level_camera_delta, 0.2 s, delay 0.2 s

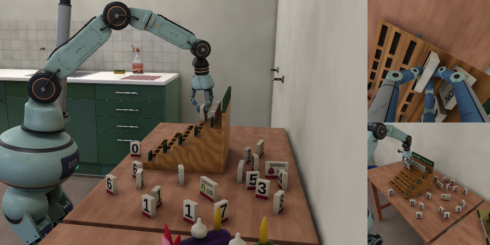R 89 328 1581, 9 99 8, 97 -7 -24, 17, tips 0 -21 147, 12 7 146, -11 8 146. Base. Camera 1333, 0 24 97, 100 0 0

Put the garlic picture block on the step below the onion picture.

R499509498499500504485t500507498i498497498m505494497 B500500500
